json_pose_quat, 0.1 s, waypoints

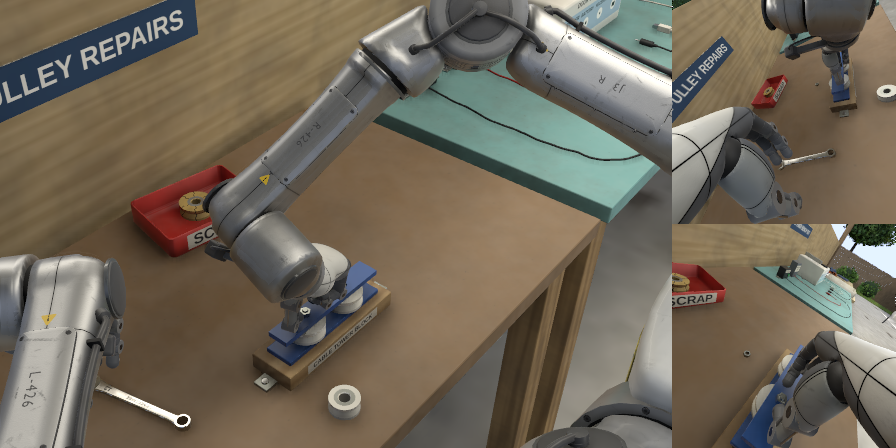R 562 19 76, 14 -3 -99, 15 -99 5, 13, tips 16 30 122, 18 71 123, 7 47 80, -11 44 71. L 594 319 179, 0 0 -100, -57 82 0, 43, tips 14 -21 134, 26 -80 135, 7 -81 135, -11 -43 71. Base. Camera 12 628 861, 50 -61 -61, -77 -64 1
{"right": {"position": [0.562, 0.019, 0.076], "rotation": [0.020, 0.994, 0.079, 0.070], "gripper": 0.013, "thumb": [0.016, 0.030, 0.122], "index": [0.018, 0.071, 0.123], "middle": [0.007, 0.047, 0.080], "ring": [-0.011, 0.044, 0.071]}, "left": {"position": [0.594, 0.319, 0.179], "rotation": [0.001, 0.299, -0.954, 0.000], "gripper": 0.043, "thumb": [0.014, -0.021, 0.134], "index": [0.026, -0.080, 0.135], "middle": [0.007, -0.081, 0.135], "ring": [-0.011, -0.043, 0.071]}, "base": [0.000, 0.000, 0.000]}

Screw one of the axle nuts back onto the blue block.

{"right": {"position": [0.562, 0.019, 0.075], "rotation": [0.003, 0.947, 0.313, 0.073], "gripper": 0.012, "thumb": [0.017, 0.031, 0.122], "middle": [0.006, 0.047, 0.079], "ring": [-0.011, 0.044, 0.070]}, "left": {"position": [0.594, 0.319, 0.178], "rotation": [0.001, 0.299, -0.954, -0.001]}}
